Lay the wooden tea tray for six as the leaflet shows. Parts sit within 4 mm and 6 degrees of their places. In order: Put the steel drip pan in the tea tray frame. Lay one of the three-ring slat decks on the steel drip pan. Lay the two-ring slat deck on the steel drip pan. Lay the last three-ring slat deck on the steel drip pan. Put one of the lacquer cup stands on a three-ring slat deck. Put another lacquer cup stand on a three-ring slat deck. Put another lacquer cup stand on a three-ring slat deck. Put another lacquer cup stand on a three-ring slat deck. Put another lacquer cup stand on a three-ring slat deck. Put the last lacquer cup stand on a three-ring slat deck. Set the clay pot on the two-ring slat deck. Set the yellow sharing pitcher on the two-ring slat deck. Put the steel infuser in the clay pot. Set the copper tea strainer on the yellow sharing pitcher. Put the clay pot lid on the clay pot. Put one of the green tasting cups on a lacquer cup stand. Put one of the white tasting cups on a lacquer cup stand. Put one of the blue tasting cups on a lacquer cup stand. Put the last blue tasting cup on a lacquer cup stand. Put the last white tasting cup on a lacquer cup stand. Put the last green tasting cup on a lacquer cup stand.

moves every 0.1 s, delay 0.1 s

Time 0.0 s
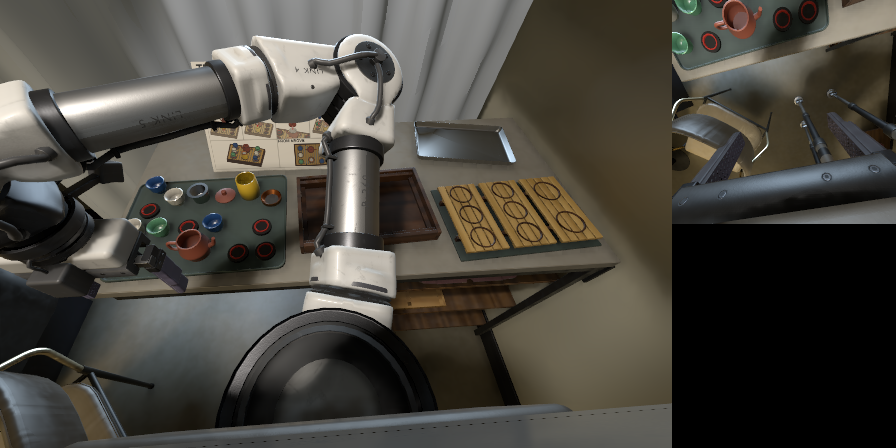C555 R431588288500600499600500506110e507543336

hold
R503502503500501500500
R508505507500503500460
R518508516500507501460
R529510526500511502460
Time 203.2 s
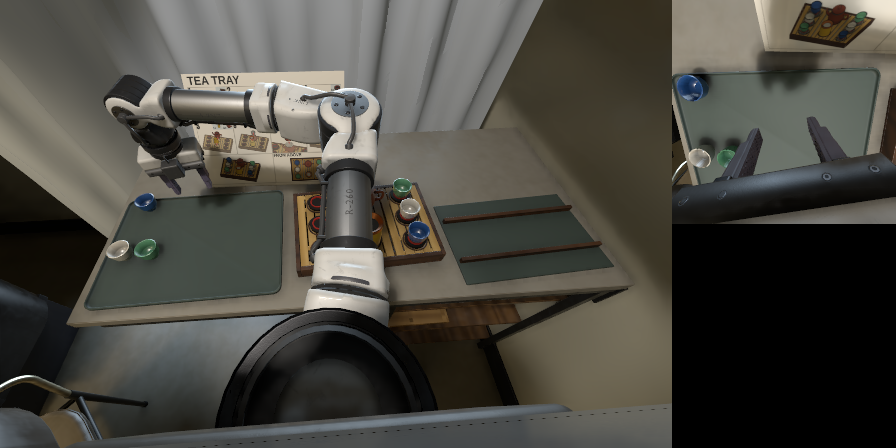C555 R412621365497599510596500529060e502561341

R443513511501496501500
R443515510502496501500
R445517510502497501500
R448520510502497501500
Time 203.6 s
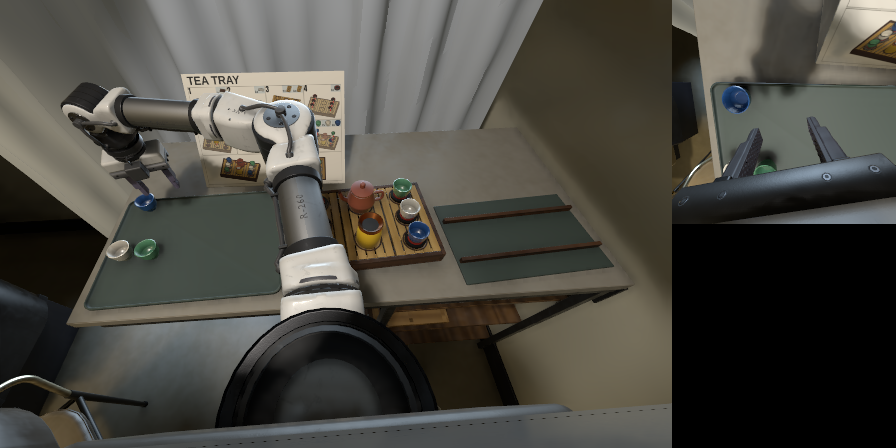C555 R386627369496599511594500534060e472566337

R455524509
R469523507501498501500
R484518505
R495510503
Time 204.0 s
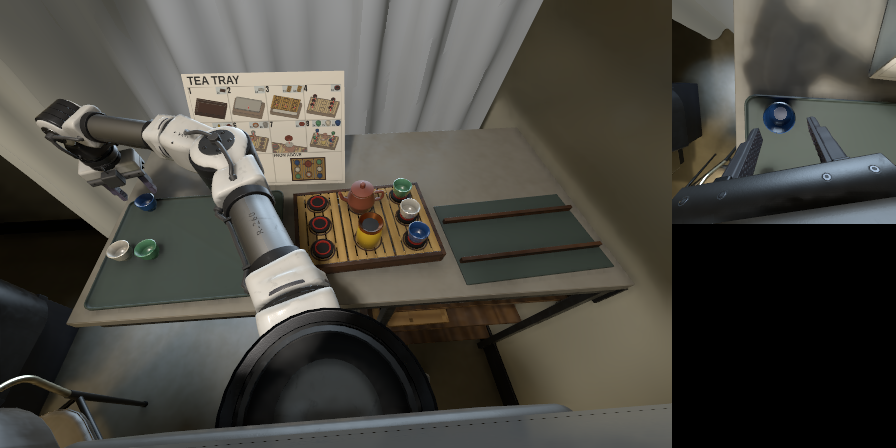C555 R370635372495599512593500537060e457571332

hold
hold
hold
R500507502
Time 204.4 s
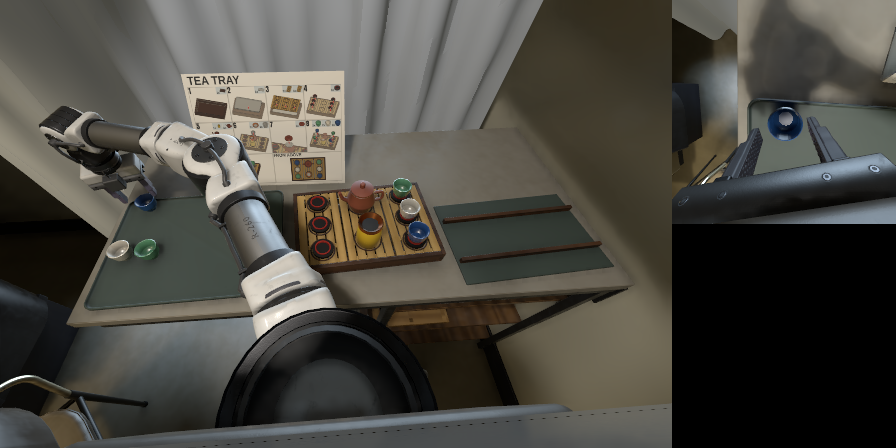C555 R369638373495599513593500537060e455573331

R500514502
R501517501
R501514501
R500509501
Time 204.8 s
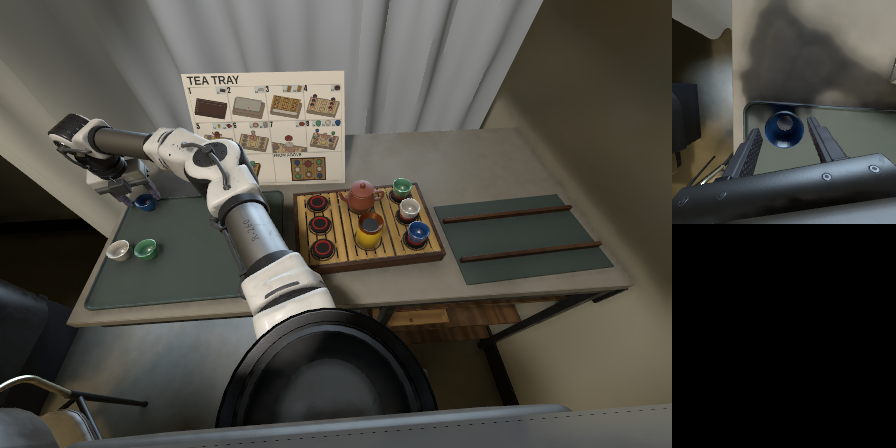C555 R369643373495599513593500537060e455575331

hold
R500500500
R501499500500500500483
hold
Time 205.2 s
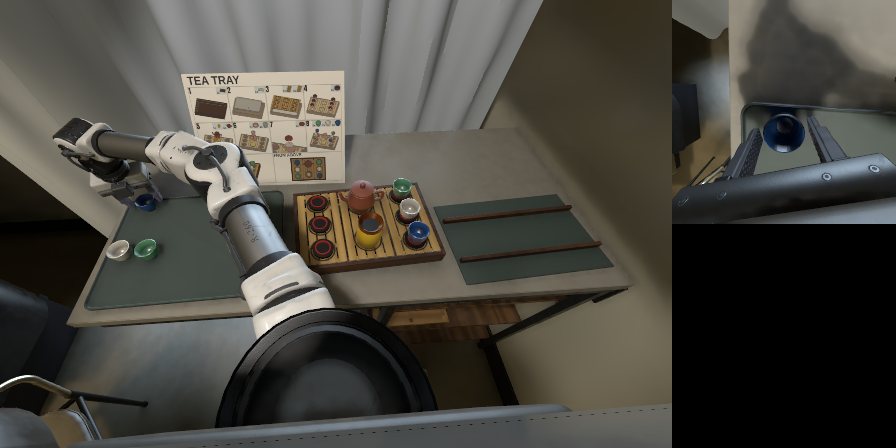C555 R369644373495599513593500537060e455576331

R500500500
hold
hold
hold
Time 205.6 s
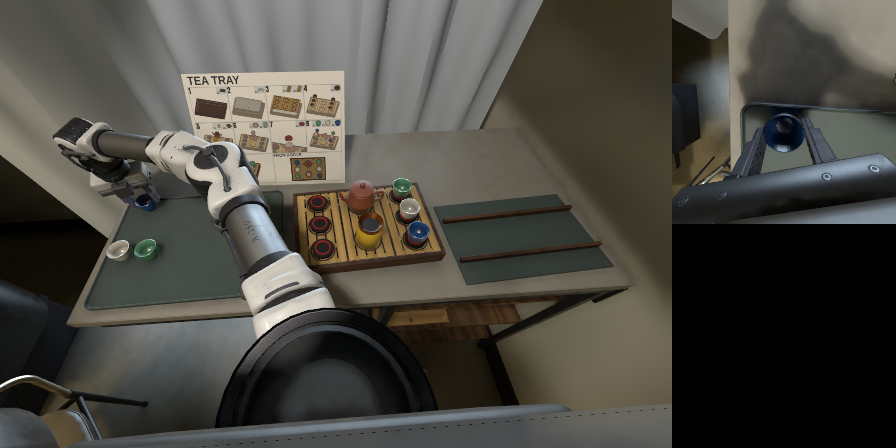C555 R369644373495599513593500537047e455576331

hold
R500500500500500500496
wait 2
R500494500
R503487500
R517481500
R532481499
R547483499500500500500e555489522
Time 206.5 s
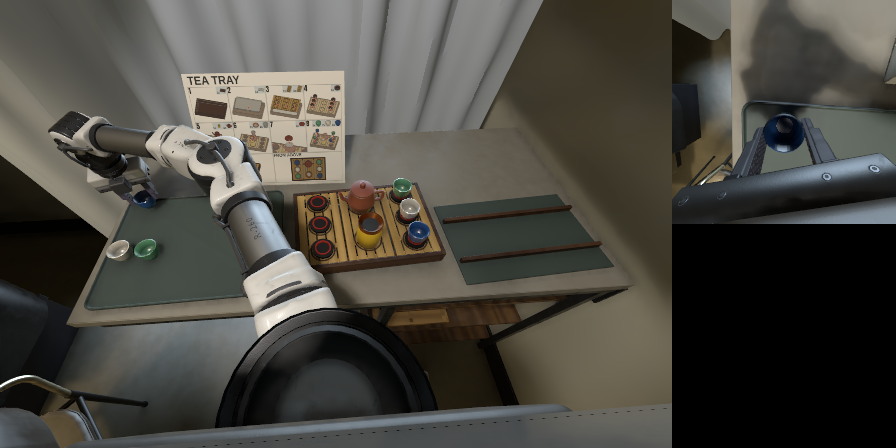C555 R373639373495599513593500537047e464572335

R554486498e559492520
R558489499
R558490499
R560494498500500499500
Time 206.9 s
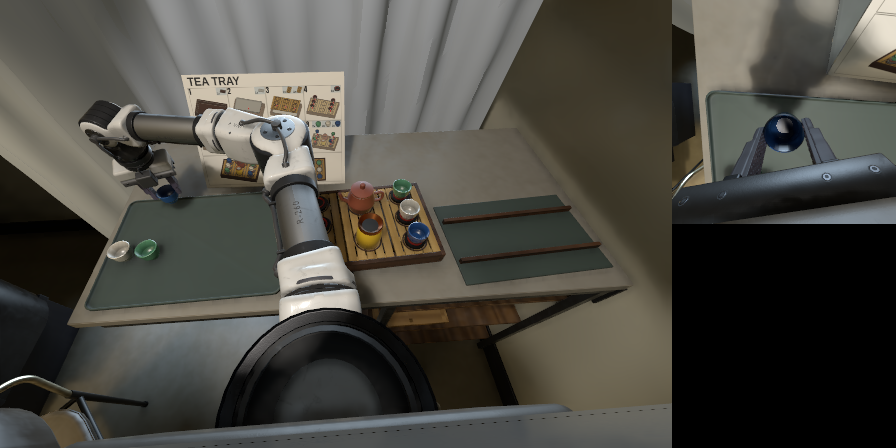C555 R392634373494599513593501537047e482570340

R560494498
R559495498
R559495498
R559495499
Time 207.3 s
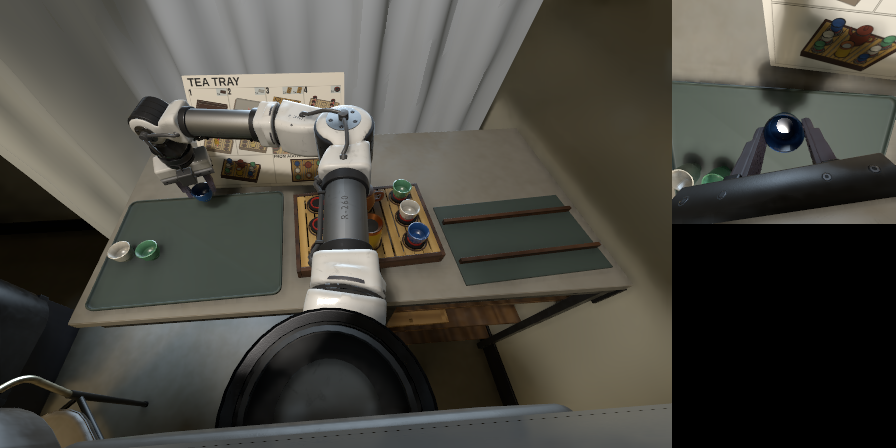C555 R416632372494599514593500537047e507567341

R559496499
R559496498
R559497498
R559497499
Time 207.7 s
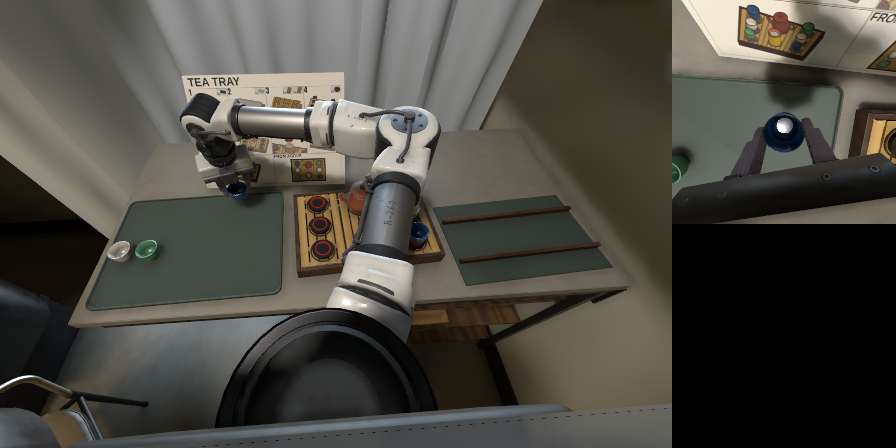C555 R440630371494599513593500537047e530565336

R559498499e548500474
R559498498e545503472
R558499498
R556499499500500499500
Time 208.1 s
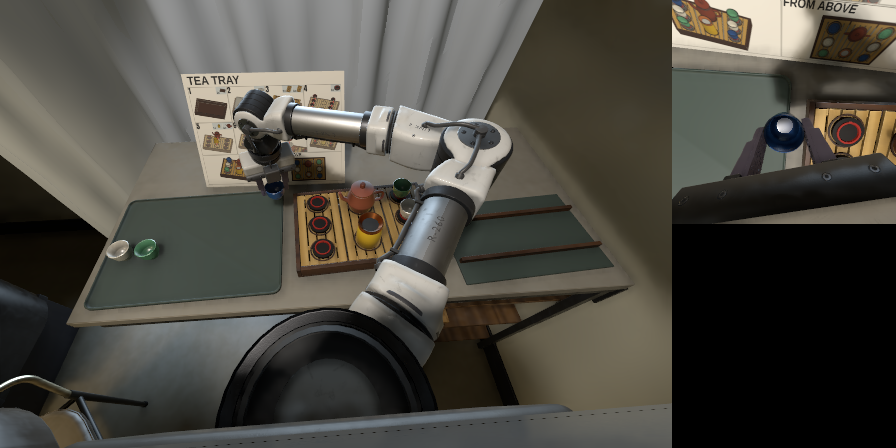C555 R467628370494599513593501537047e555564322

R552501498
R539502499
R525503499
R511502500
